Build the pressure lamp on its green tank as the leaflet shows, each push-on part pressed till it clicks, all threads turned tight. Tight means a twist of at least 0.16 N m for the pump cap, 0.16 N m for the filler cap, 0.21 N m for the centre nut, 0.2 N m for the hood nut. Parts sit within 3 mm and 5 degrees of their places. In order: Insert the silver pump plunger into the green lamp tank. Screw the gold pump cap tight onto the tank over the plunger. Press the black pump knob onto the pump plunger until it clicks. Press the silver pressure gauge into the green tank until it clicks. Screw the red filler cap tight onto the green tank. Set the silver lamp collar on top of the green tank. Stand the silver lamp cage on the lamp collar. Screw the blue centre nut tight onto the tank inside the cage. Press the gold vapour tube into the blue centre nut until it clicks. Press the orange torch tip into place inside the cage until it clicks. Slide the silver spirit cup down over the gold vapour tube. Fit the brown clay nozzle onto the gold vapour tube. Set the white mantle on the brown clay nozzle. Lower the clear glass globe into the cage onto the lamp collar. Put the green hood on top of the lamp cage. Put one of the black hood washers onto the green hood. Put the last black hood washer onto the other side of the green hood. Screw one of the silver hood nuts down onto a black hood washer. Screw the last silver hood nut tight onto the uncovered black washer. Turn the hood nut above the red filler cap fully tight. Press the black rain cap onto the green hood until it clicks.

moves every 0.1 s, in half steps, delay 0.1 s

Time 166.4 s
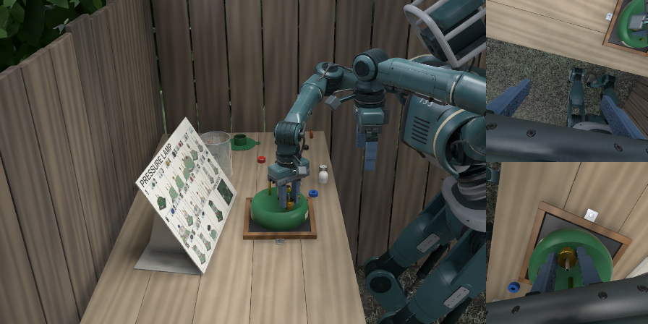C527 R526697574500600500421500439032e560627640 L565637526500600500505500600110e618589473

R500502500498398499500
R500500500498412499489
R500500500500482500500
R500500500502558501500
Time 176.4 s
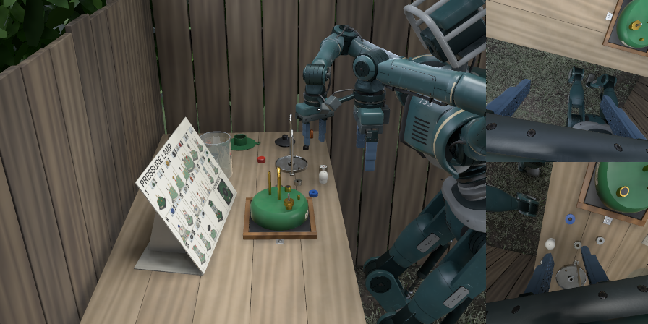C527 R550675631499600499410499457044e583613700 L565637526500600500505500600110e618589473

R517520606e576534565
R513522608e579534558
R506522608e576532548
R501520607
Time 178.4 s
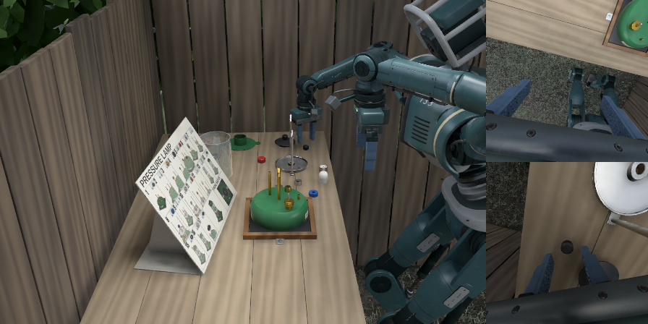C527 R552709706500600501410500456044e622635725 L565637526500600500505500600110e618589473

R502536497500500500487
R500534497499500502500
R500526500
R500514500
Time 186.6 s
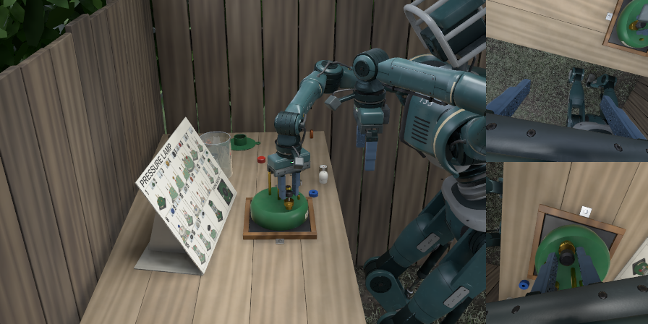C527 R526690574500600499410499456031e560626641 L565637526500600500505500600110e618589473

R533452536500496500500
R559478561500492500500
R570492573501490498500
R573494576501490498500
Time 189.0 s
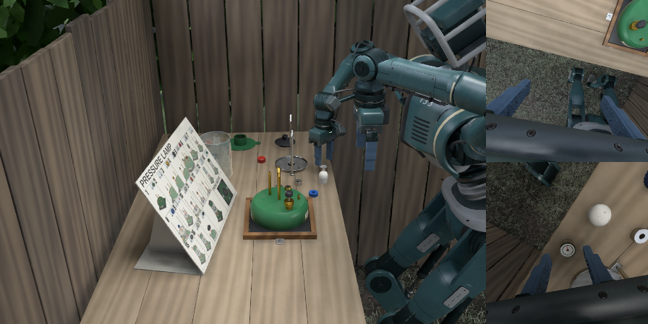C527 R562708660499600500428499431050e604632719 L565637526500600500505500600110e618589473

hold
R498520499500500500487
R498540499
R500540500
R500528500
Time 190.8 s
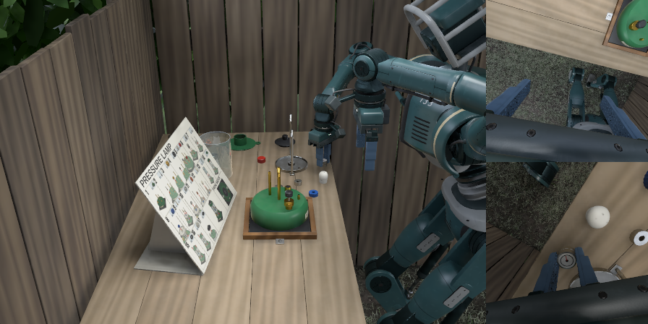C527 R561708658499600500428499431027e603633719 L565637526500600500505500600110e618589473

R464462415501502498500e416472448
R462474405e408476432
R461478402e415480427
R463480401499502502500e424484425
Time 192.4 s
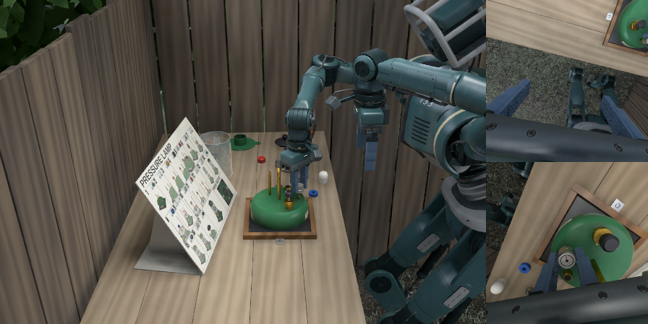C527 R534693586500600499425500434027e560626656 L565637526500600500505500600110e618589473

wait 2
R500500500
R500502500
R498506499502502501500
R498510499
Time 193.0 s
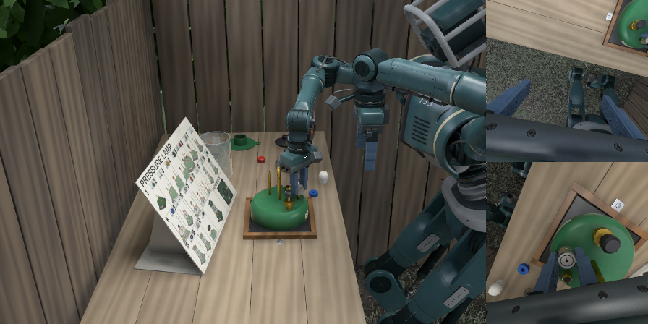C527 R534693586500600499425499434027e560626656 L565637526500600500505500600110e618589473

R500510500500500500500
R500510500
R500510500
R500510500
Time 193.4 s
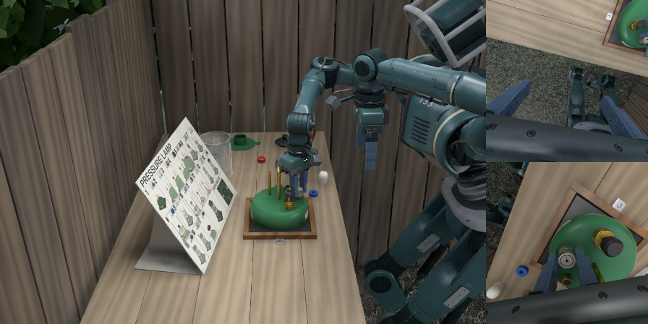C527 R534695586499600500425499434027e559627656 L565637526500600500505500600110e618589473

R500510500
R499510502
R500510503
R500512503
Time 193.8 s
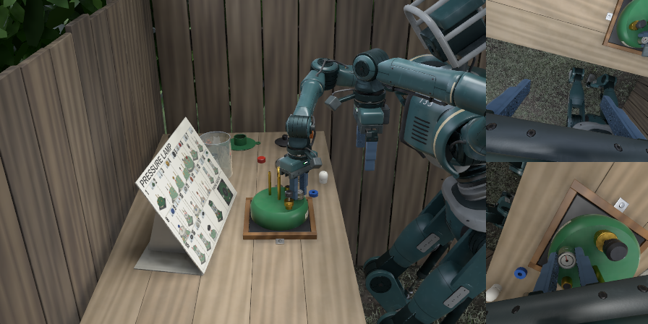C527 R534697586499600499425499434027e559628656 L565637526500600500505500600110e618589473

R500516503
R500522503
R500524503
R500526503
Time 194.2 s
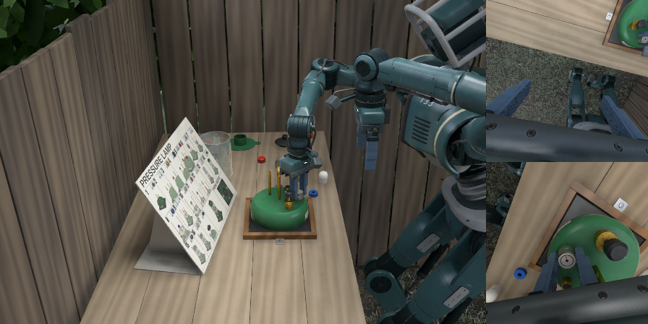C527 R534697586499600499425499434027e559628656 L566637526500600500505500600110e618589473

hold
hold
R502530504
R502536504
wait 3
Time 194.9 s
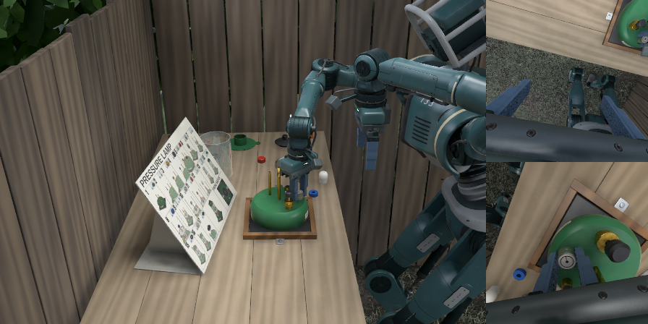C527 R534698586499600499425498434027e559629656 L566637526500600500505500600110e618589473

hold
R500518503
R500512503
R502504501
R500496500
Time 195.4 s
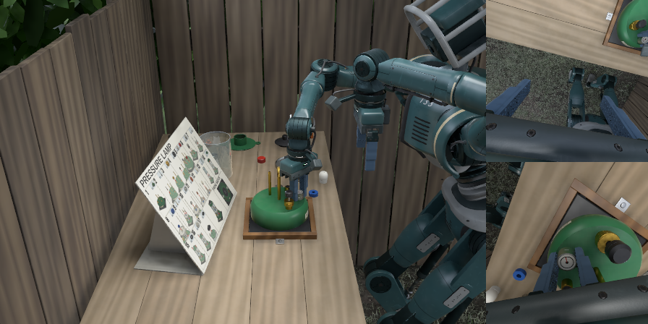C527 R534699586499600499425499434027e559629656 L565637526500600500505500600110e618589473

hold
hold
R500500500
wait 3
R500500500500500500510
hold
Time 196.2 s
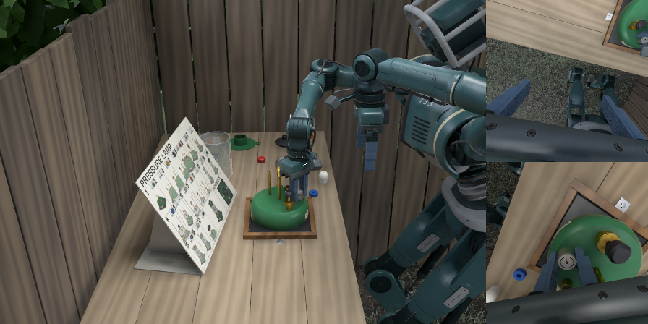C527 R534699586499600500425499434027e559629656 L565637526500600500505500600110e618589473

hold
hold
hold
hold
R500466500
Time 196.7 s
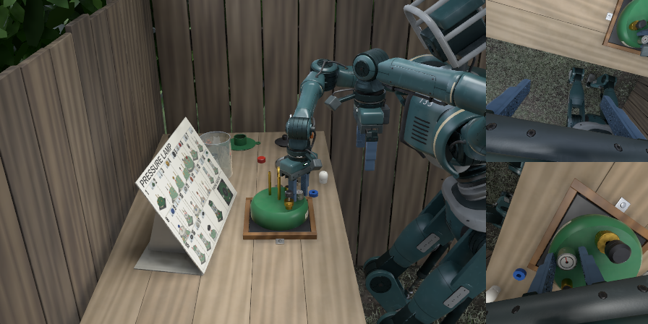C527 R534699586499600499425499434037e559629656 L565637526500600500505500600110e618589473

R499432504
R493422530500504500500
R486434557500508500514
R480460585500512500500
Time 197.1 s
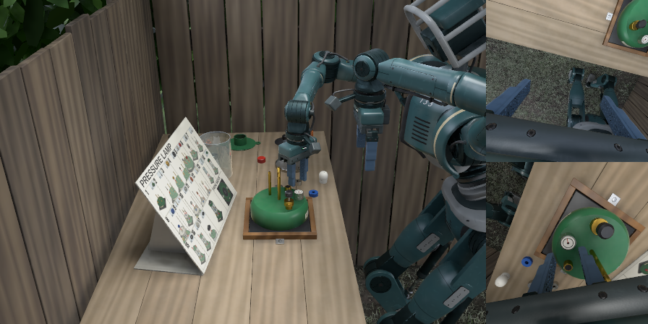C527 R532686590499600499423499436037e560623659 L565637526500600500505500600110e618589473

R475482602501514498500
R476494607501514498500
R476496607500516500500
R474502606500516500500
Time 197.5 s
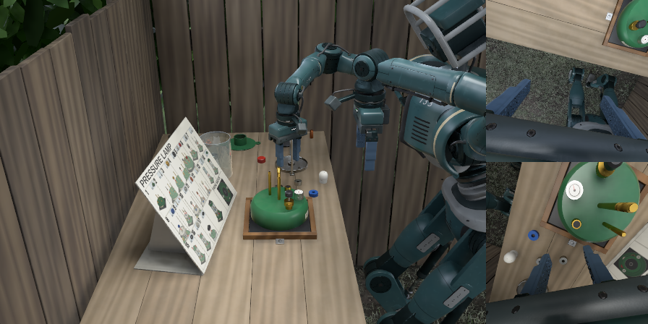C527 R527681612499600500417499444051e565621675 L565637526500600500505500600110e618589473

R473506608500514500500
R474514606501514498500e532504554
R476520607503516500500
R477526603502514501500
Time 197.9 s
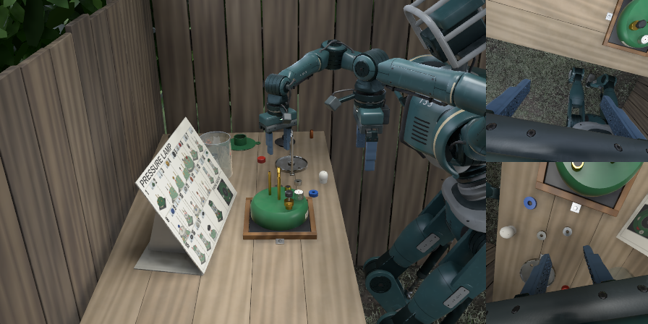C527 R520684638500600500410500455051e573623692 L565637526500600500505500600110e619589473

R476534600500514500500
R476542600500514500500
R477546599500514500500
R476546597502514501500
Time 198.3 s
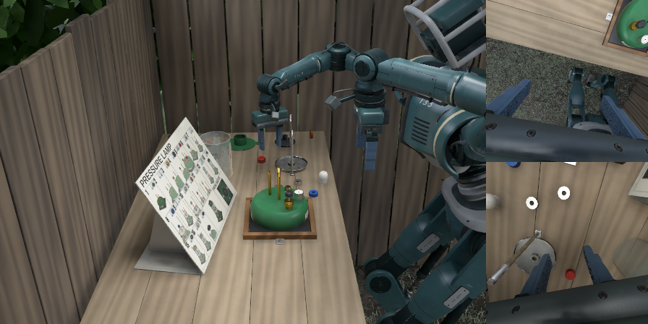C527 R516691657500600500407500464051e577627698 L565637526500600500505500600110e619589473

R476548597502514501500
R478548594500512500500
R480546588500512500500
R487548560502508501500e500514500
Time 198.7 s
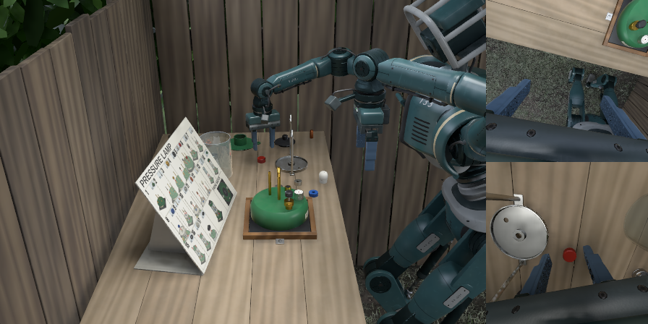C527 R511701678500600500404500473051e581633703 L565637526500600500505500600110e619589473

R494546528502504501500e497512498
R497528508
hold
hold
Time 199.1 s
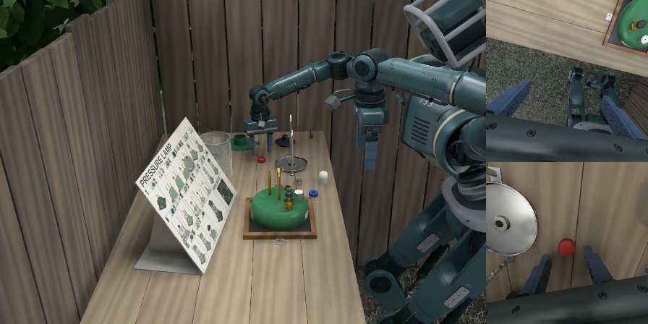C527 R509709684500600500403500476051e580636702 L565637526500600500505500600110e619589473

hold
hold
R501518498500500500487
R501536498
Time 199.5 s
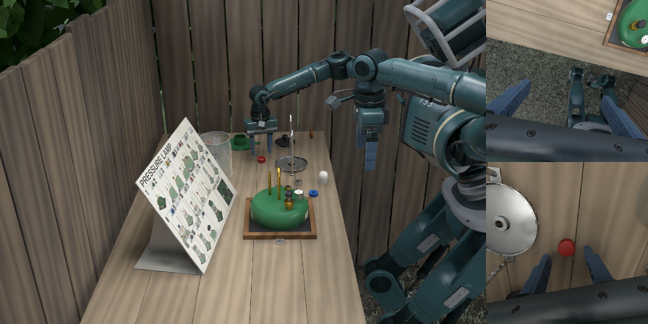C527 R509709683499600500403499476049e580636702 L565637526500600500505500600110e618589473

R501538498
R498528499
R500514500
hold
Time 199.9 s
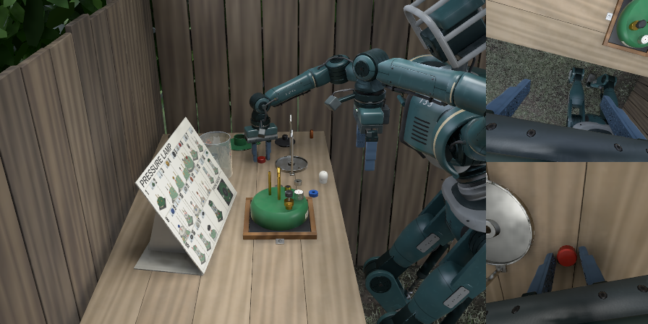C527 R509716683499600500403500476038e579639701 L565637526500600500505500600110e618589473

hold
R500500500500500500479
hold
hold
hold
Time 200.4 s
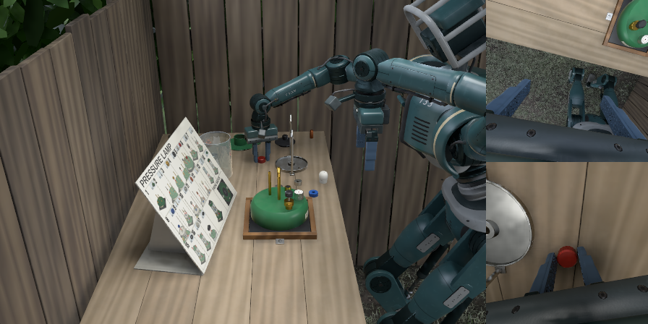C527 R509717683499600500403500476030e579639701 L565637526500600500505500600110e618589473

hold
hold
R502476484
R507454465
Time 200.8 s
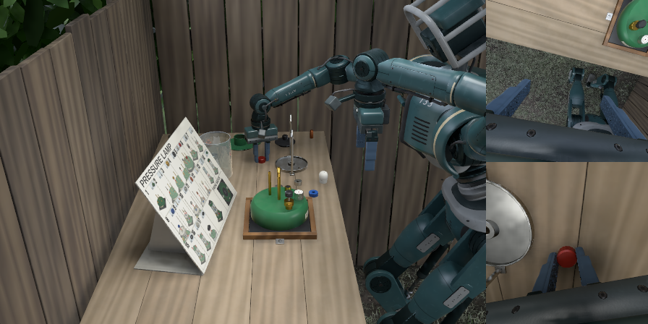C527 R509716683500600500403500476029e579639701 L565637526500600500505500600110e618589473

R513454434
R518466408
R519472396
R522472396
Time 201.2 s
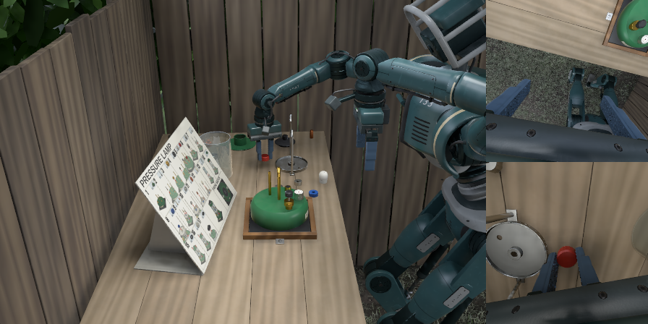C527 R512707667499600501403499476029e579635701 L565637526500600500505500600110e618589473

R520472395
R520472395e471482463
R519474396e468478456
R519474396
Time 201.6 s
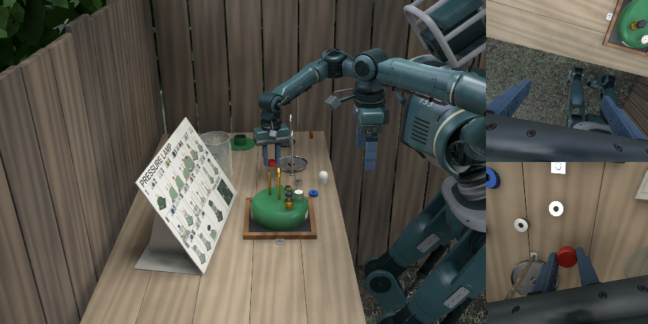C527 R517701644499600501403499476029e574632695 L565637526500600500505500600110e619589473

R520474395
R520472395
R520472395
R521472397
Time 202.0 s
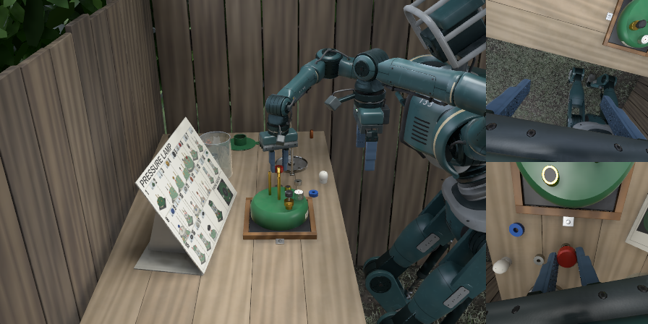C527 R522695622499600501403499476029e567628683 L565637526500600500505500600110e618589473

R518472401
R518478408
R511500436
R506520466
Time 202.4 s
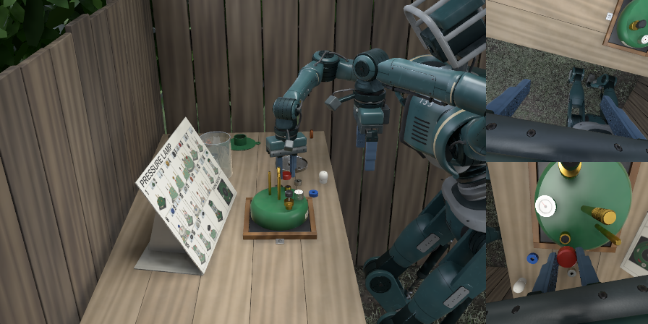C527 R526690601499600500403499476029e562626669 L565637526500600500505500600110e619589474

R501520488
hold
hold
hold
R502502501
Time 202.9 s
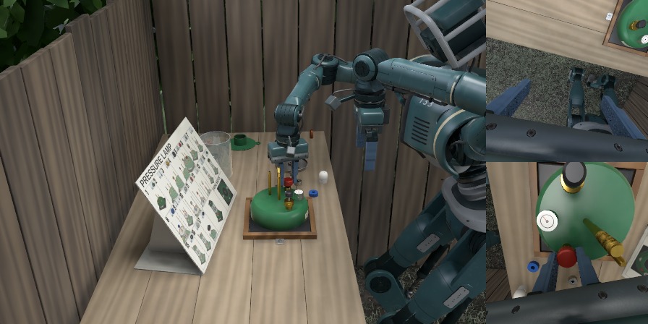C527 R527693598499600500403499476029e561627665 L565637526500600500505500600110e619589473

R502506501
R499508502
R499508502
R500508500
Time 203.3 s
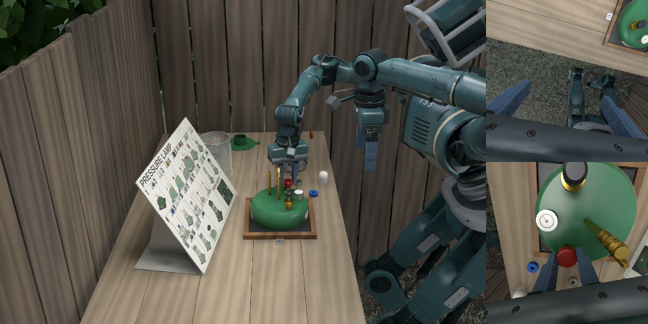C527 R527694599499600500403499476029e561628665 L565637526500600500505500600110e619589473

R500510500
R500510500
R500508500
R500506500
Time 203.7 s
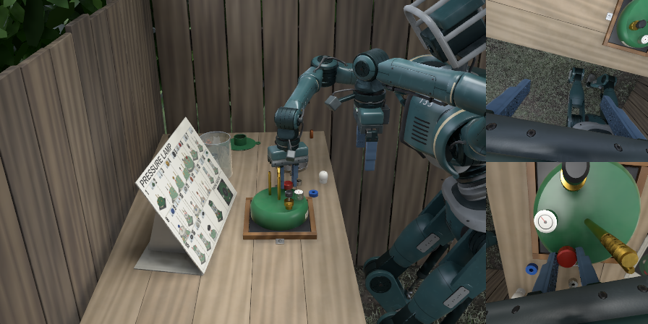C527 R527696599499600500403499476029e561629665 L565637526500600500505500600110e619589473

hold
R500502500
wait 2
R500502500500540500506e500494497
R500502500500578500500
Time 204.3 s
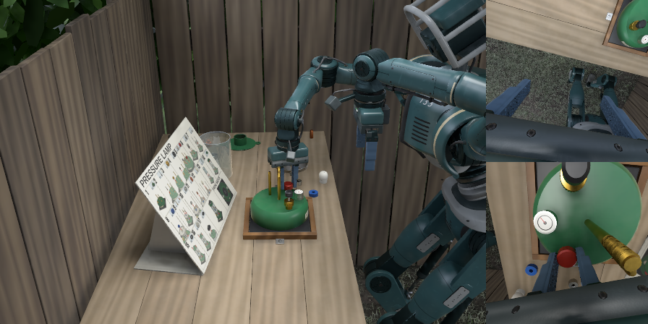C527 R527697599499600500403499476028e561629665 L565637526500600500505500600110e618589473

R500502500502594501500
R500502500502594501500
R500504500500594500500
R500504500499594502500
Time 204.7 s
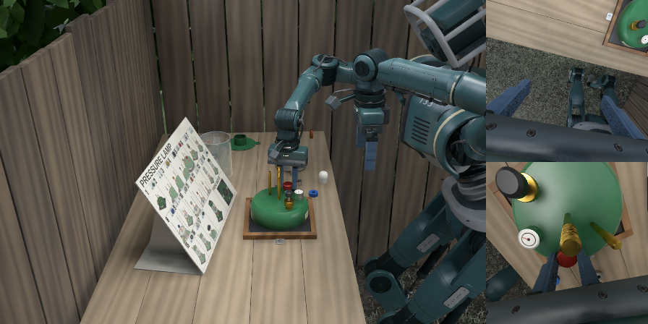C527 R527697599500600501411499546029e561627664 L565637526500600500505500600110e618589473

R500504500499594502500e501488498
R500504500500594500500
R500504500500594500500
R500504500500582500510
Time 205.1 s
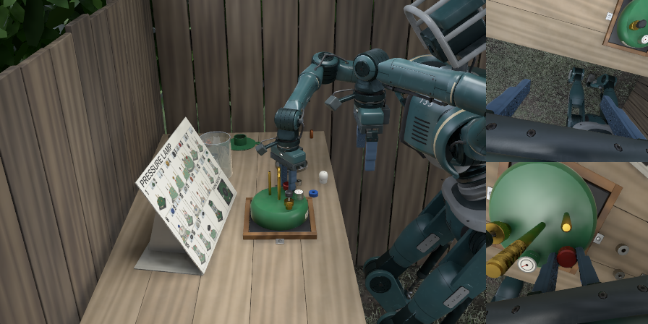C527 R527697599499600500453499588029e561626664 L565637526500600500505500600110e618589473

R500504500500514500505
R500504500500440500500
R500500500500404500500
R500500500500396500500
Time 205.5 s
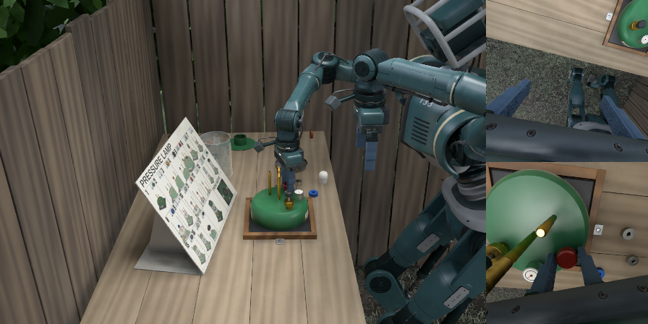C527 R527698599499600500464500593034e561626664 L565637526500600500505500600110e618589473

R500500500500396500500
R500500500500396500500
R500500500501396498500
R500500500501398498500e500498497
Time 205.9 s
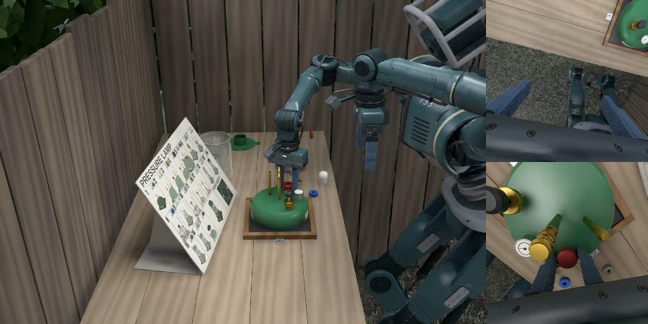C527 R527698599499600500409499542034e561628665 L565637526500600500505500600110e619589473

R500500500500396500500
R500498500500410500491
R500500500500482500500
R498500499500560500500
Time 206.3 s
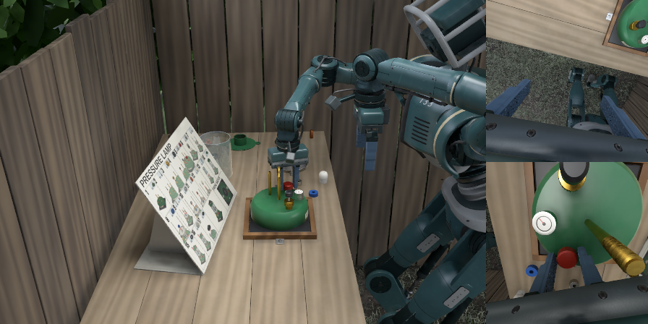C527 R527697599499600501405500469034e561629665 L565637526500600500505500600110e618589473

R500500500500596500500
R500500500499602502500
R500500500500602503500
R500500500502604501500
